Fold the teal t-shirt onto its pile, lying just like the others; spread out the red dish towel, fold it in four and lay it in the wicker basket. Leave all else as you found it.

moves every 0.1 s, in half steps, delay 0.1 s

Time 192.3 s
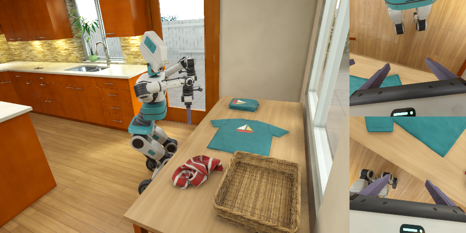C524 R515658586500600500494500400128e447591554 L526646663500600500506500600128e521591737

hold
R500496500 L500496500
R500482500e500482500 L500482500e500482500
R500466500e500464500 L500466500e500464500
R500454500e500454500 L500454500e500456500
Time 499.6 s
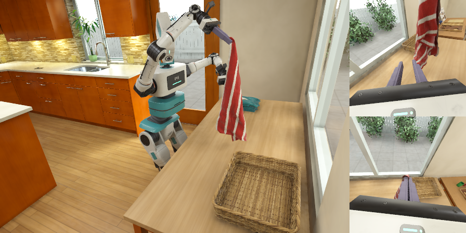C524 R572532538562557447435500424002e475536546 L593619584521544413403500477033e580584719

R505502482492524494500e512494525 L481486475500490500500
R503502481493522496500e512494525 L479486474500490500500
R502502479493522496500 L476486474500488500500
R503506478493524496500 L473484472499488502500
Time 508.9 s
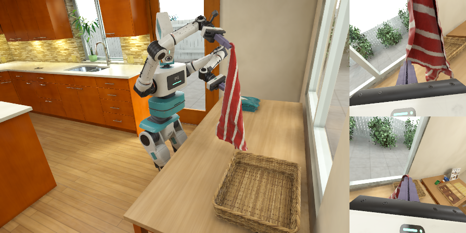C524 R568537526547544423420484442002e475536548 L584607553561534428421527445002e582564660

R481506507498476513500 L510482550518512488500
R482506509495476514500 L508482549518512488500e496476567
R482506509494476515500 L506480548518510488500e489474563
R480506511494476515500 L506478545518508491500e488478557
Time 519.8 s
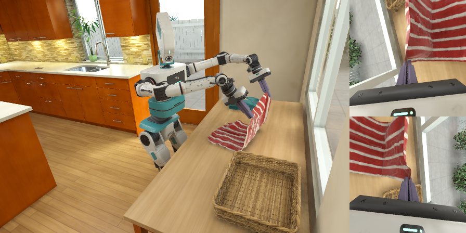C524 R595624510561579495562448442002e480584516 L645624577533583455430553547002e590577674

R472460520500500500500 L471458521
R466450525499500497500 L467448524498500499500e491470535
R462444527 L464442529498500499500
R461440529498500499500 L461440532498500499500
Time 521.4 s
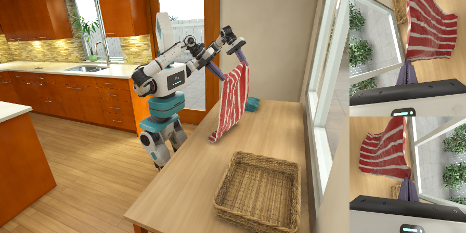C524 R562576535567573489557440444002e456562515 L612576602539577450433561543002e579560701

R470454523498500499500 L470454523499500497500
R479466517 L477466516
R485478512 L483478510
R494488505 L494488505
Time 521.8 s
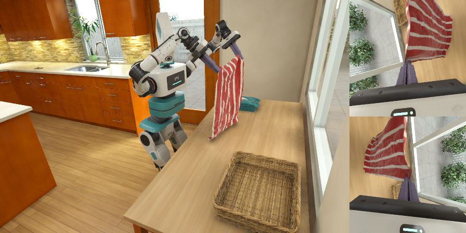C524 R556567539568573488556439444002e453557517 L606567606540576450434563542002e576557703

hold
hold
hold
R500500500
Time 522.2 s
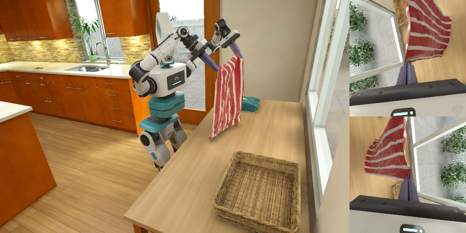C524 R555566540568573489556439444002e453557517 L605566607540576450434562542002e576556703

hold
hold
hold
hold
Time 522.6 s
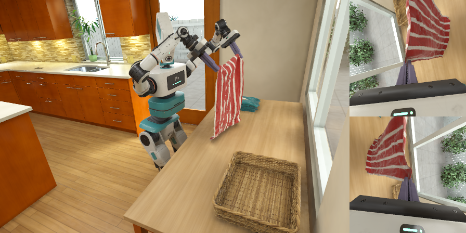C524 R555566540568573489556439444002e453557517 L605566607540576450434562542002e576556703

hold
hold
hold
hold
hold
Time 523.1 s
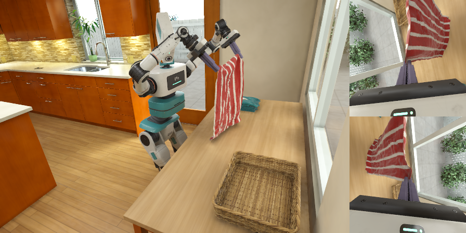C524 R555566540568573489556439444002e453557517 L605566607540576450434562542002e576556703

hold
hold
hold
R505500496498502499500 L509500494
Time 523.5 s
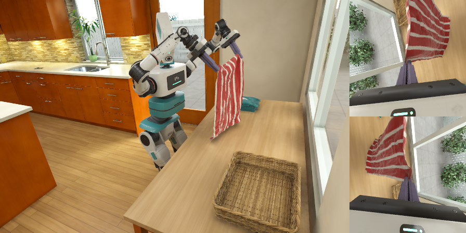C524 R555566540568573489556439444002e453557517 L605566607540576450434562542002e576556703

R510502492 L518502488501502498500
R518506488496504502500 L528506480502502497500
R524510482495506504500 L537510474503502495500
R532514478492510504500 L543514469505504496500
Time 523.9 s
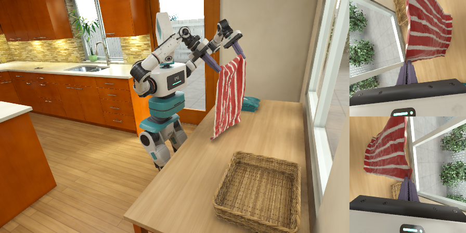C524 R558567538567573485555438444002e455556518 L610567604541577450435563544002e577556701

R534518475492510504500e525490512 L548518465505504496500
R535522473496508502500e522496507 L548524465502504497500
R536524471497504501500 L545526465
R536532471497502501500 L544530467499502497500
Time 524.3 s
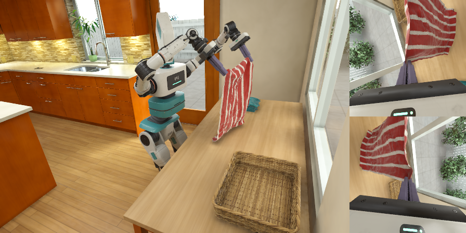C524 R566572532564574479553438443002e460555520 L620572596541577451438563547002e579557694

R538536473500502500500 L541536468e509508477
R536538471500502500500 L540538469501502498500
R536540471 L540538469
R536542471 L537542470
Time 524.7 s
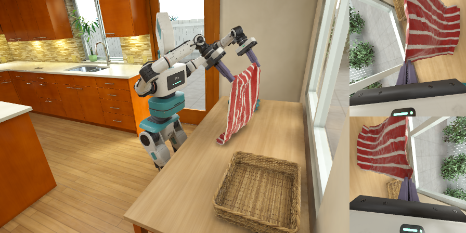C524 R574580526563574477553438443002e466559519 L629579589541577452439563549002e582559688

R536544471 L536544471
R535544470 L535544470
R533546469e512518496 L535544470
R533546469 L534546472
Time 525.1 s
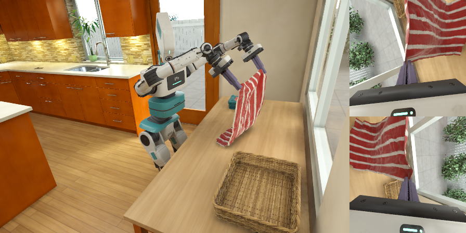C524 R582589520563574477553438443002e470564518 L637589583541577452439563549002e584563682

R534544472 L534546472
R534546472 L534546472
R535546470 L533546469
R537546467 L537544467
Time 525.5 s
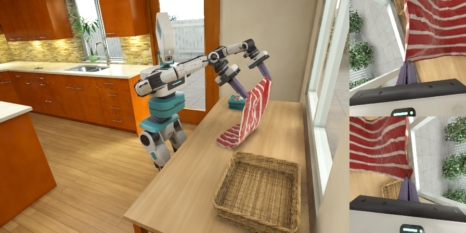C524 R589600513563574477553438443002e474568518 L645599577541577452439563549002e586567676

R540544466 L540544466
R540544466 L540544466
R536544469 L536544469498500499500
R531546473 L531544473
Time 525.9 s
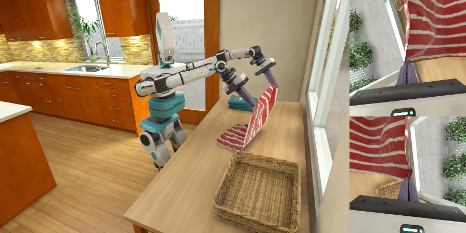C524 R598609506563574477553438443002e481574519 L653609569541577451439563549002e587573666

R525546478e520520506 L525548478
R517546485500502500500e514518505 L517548485500500500500
R510544492e507518500 L510544492502500501500
R504536498502500501500 L507534497
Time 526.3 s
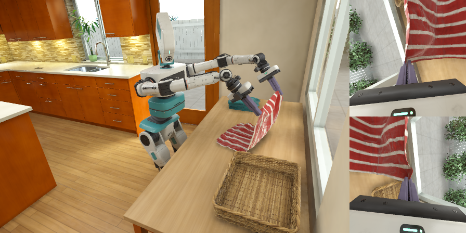C524 R603620502563574477553438442002e486579521 L658620565541577451439563549002e587579659

R501524498 L501526498502500501500
R500512500 L500512500
R500504500
hold
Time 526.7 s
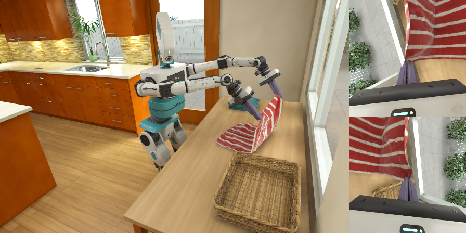C524 R603624502562575478553438442002e486582520 L659624565540578452439562549002e587581658

hold
hold
hold
hold
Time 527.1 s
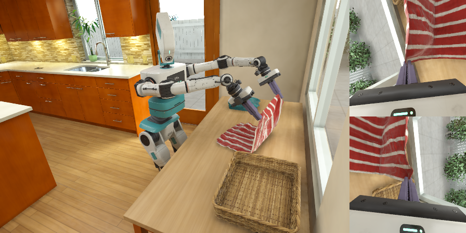C524 R603624502562575478553438442002e486582520 L659624565540578452439562549002e587581658

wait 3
R497506505502500501500 L499506504
R494514513 L496512509502502501500
R489522519501502503500 L494522515
R485528526502502504500 L491528520501504503500
R480534530502502504500 L488536525502504504500
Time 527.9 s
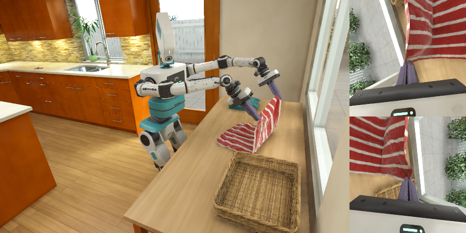C524 R602627504561576478553439441002e485583519 L658627567539579452439561550002e588582660

R478538533502502504500 L484538528
R475542534502500504500 L478540529503502502500
R473542533505500503500 L474542531e508504542
R471542531505500503500e483504489 L473542533502500504500e505502542
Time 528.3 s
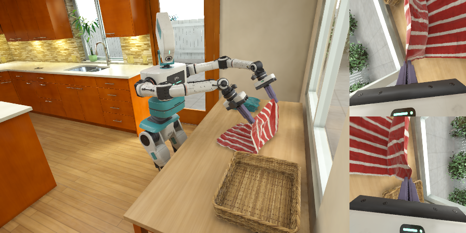C524 R597635511559578478554442440002e482584517 L654635572537580452439559552002e591584669

R471540529502500504500 L470542533504500505500
R473540530502498504500 L469542532
R471544531 L469542532503502502500
R471542531503500502500 L470542533
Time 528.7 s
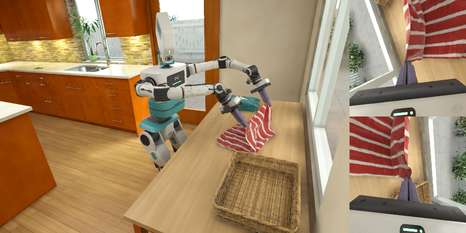C524 R591644518558579480556444439002e479586515 L648644579535581454438557553002e591585678

R471540531502500504500 L471542531502500504500
R473540530 L473540530502500504500
R471542531503500502500 L470540530
R470542530 L471540531503500502500
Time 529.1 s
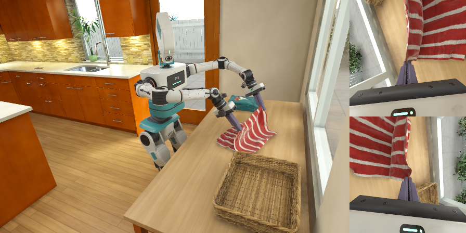C524 R585653525556580481557446438002e476589513 L642653586534583455437555554002e591588686

R470540530e489508495 L471540531
R470540530501498503500 L471540529e496504527
R471540531502498504500 L470542530501500503500e496506527
R471540529 L470540530502500504500
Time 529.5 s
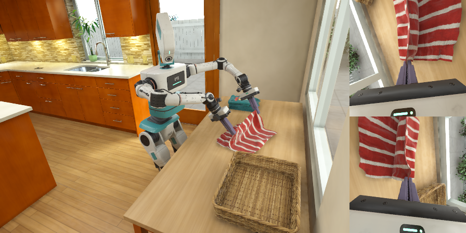C524 R578662531556581482557447437002e474592512 L635662593533584456436554555002e591590693

R470544530503500502500 L470542530
R470540530 L471540529503502502500
R469540527502500504500 L468540529503502502500
R472536524 L470536526503500502500
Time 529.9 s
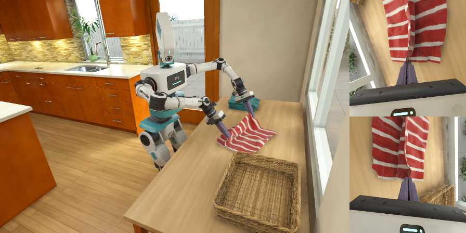C524 R571671538554582484558449437002e473596511 L629671599531585457435552556002e590593698

R475532522 L475530522
R482522516502500501500 L482524516501500503500
R487516513 L488516511501500503500
L494508505
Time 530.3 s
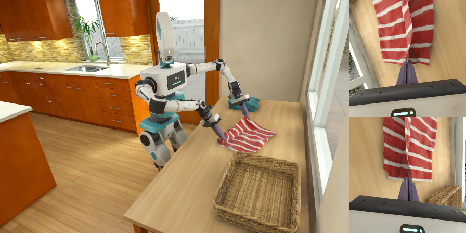C524 R566678542553583485559450436002e472599511 L623678604530586458435550556002e589595702

R499502502
hold
hold
hold
hold
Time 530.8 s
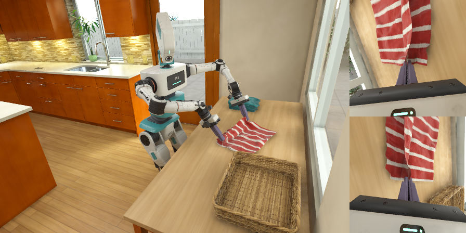C524 R565679543553583485559451436002e472600511 L622679605530586459434550557002e589595702

R498504503 L498502503
R494508508 L498506506
R488512514498500499500 L496512509
R483514518 L492516512499500497500
R481518521498500499500 L491518513
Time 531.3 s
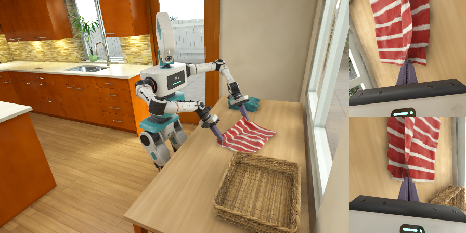C524 R564680545553583485559450436002e472601511 L622680606530586459434550557002e588596703

R481520521498500499500 L490518515498500499500
R481518521498500499500 L491518513498500499500
R483514518498500499500 L492516512
R487512515498500499500 L496510509499500497500
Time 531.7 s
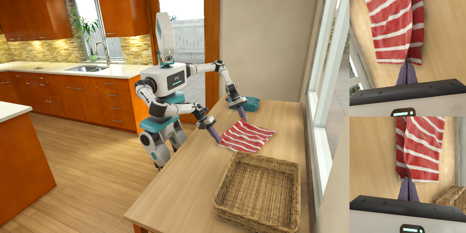C524 R560684549554582483558449437002e472605511 L620684609531585458435552556002e587598706

R492510509 L497506508
R497504505 L498504503
hold
hold
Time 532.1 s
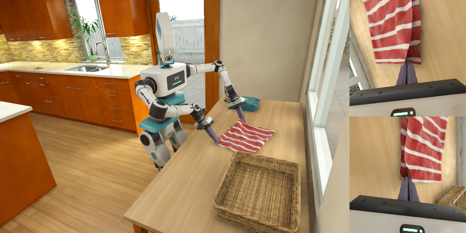C524 R558686551555582483558448437002e472607511 L619686611532584457436553556002e587599708

R500500500
R500500500500500500518 L500500500500500500518
L500498500
R500498500 L500496500
R500496500 L500496500
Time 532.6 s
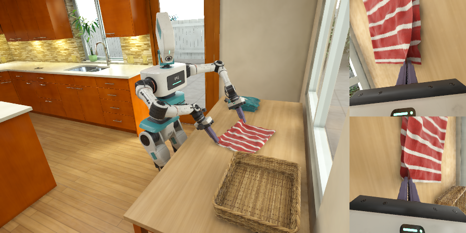C524 R558686552555582483558448437013e472607511 L619686610532585457436553556002e587599707

R498494499500500500503 L499496502500502500509
R496492499 L499494504
R488492499500500500503 L500492510500500500503
R477494494 L506492523
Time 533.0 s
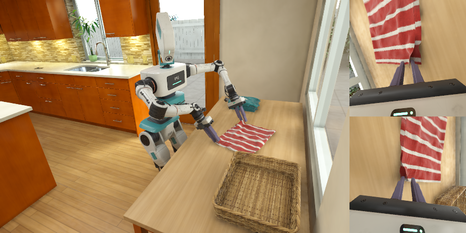C524 R557685551555582483558448437023e471606511 L619685611532585457436553556023e587598708

R469496489500500500504 L512494532500500500504
R468494483502502501500e469486489 L514496533501502503500e488490525
R473492479502504504505 L516494530502504504505e494488520
R480484479505508511500 L516484523506508509500
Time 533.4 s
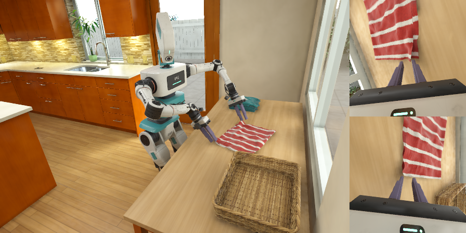C524 R551683549554582483558448437030e466604509 L621683617531585457436552557030e584597713

R490474483509514516503 L513472513510512514504
R495464487509514516500 L512464508509514516500
R496460492508512513500 L508460503507512514500
R498466496506508509500 L504466501506510509500
